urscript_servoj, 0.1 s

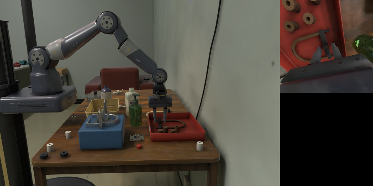R joints 6 70 62 0 49 84, 621 -62 32, 0 0 -100, -100 0 0, 36. Torso joints 537. Base. Camera 505 -1097 414, 2 97 -23, 100 -2 -2
servoj([0.1114, 1.2178, 1.0765, 0.0052, 0.8469, 1.4597])
rq_move(172)
set_torso([0.537])
set_base([0.000, 0.000, 0.0000])

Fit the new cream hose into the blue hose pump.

servoj([0.1125, 1.2011, 1.0815, 0.0052, 0.8585, 1.4588])
set_base([0.000, 0.000, 0.0002])
